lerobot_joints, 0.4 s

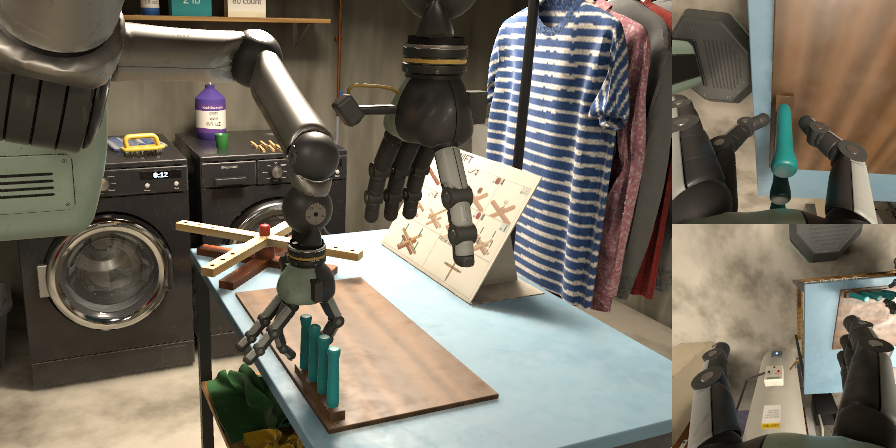R joints -14 133 24 125 -67 36 57, 415 -338 379, 0 0 -100, 0 100 0, 126, tips 0 -75 145, 23 74 147, 0 74 147, -23 74 147. L joints 90 15 -117 105 -64 -7 0, 429 43 61, 0 0 -100, 100 1 0, 34, tips 0 27 145, 23 -100 131, 0 -25 147, -23 -100 131. Torso joints 798. Base. Camera 82 -922 580, 36 89 -29, 93 -37 2
{"right_j1.pos": -13.8, "right_j2.pos": 133.2, "right_j3.pos": 24.5, "right_j4.pos": 124.8, "right_j5.pos": -66.8, "right_j6.pos": 36.1, "right_j7.pos": 57.4, "right_grip.pos": 100, "right_thumb_x.pos": 0.0, "right_thumb_y.pos": -75.3, "right_thumb_z.pos": 145.1, "right_index_x.pos": 23.0, "right_index_y.pos": 73.6, "right_index_z.pos": 146.7, "right_middle_x.pos": 0.0, "right_middle_y.pos": 73.6, "right_middle_z.pos": 146.7, "right_ring_x.pos": -23.0, "right_ring_y.pos": 73.6, "right_ring_z.pos": 146.7, "left_j1.pos": 89.9, "left_j2.pos": 14.6, "left_j3.pos": -116.8, "left_j4.pos": 105.1, "left_j5.pos": -64.0, "left_j6.pos": -7.0, "left_j7.pos": -0.4, "left_grip.pos": 27, "left_thumb_x.pos": 0.0, "left_thumb_y.pos": 26.6, "left_thumb_z.pos": 144.9, "left_index_x.pos": 23.0, "left_index_y.pos": -100.5, "left_index_z.pos": 131.1, "left_middle_x.pos": 0.0, "left_middle_y.pos": -24.8, "left_middle_z.pos": 146.6, "left_ring_x.pos": -23.0, "left_ring_y.pos": -100.4, "left_ring_z.pos": 131.2, "t1.pos": 798.3, "forward.pos": 0.0, "left.pos": 0.0, "turn_left.pos": 0.0}

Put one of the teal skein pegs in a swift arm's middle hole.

{"right_j1.pos": -13.8, "right_j2.pos": 133.2, "right_j3.pos": 24.5, "right_j4.pos": 124.8, "right_j5.pos": -66.8, "right_j6.pos": 36.1, "right_j7.pos": 57.4, "right_grip.pos": 100, "right_thumb_x.pos": 0.0, "right_thumb_y.pos": -75.3, "right_thumb_z.pos": 145.1, "right_index_x.pos": 23.0, "right_index_y.pos": 73.6, "right_index_z.pos": 146.8, "right_middle_x.pos": 0.0, "right_middle_y.pos": 73.6, "right_middle_z.pos": 146.8, "right_ring_x.pos": -23.0, "right_ring_y.pos": 73.6, "right_ring_z.pos": 146.8, "left_j1.pos": 89.9, "left_j2.pos": 14.7, "left_j3.pos": -116.8, "left_j4.pos": 105.1, "left_j5.pos": -64.0, "left_j6.pos": -7.1, "left_j7.pos": -0.5, "left_grip.pos": 22, "left_thumb_x.pos": 0.0, "left_thumb_y.pos": 22.6, "left_thumb_z.pos": 144.9, "left_index_x.pos": 23.0, "left_index_y.pos": -102.5, "left_index_z.pos": 129.1, "left_middle_x.pos": 0.0, "left_middle_y.pos": -20.8, "left_middle_z.pos": 146.6, "left_ring_x.pos": -23.0, "left_ring_y.pos": -103.1, "left_ring_z.pos": 128.6, "t1.pos": 798.3, "forward.pos": 0.0, "left.pos": 0.0, "turn_left.pos": 0.0}
